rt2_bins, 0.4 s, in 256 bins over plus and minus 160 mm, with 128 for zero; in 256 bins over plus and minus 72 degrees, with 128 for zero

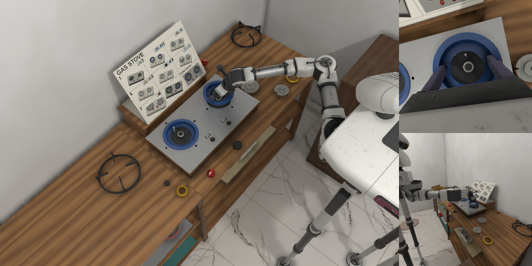R 853 8 933, 51 4 -86, 8 -100 0, 97. Base. Camera 89 754 2263, 42 -33 -85, -69 -72 -6

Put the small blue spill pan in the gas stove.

0 129 127 111 128 128 128 13 128 128 128
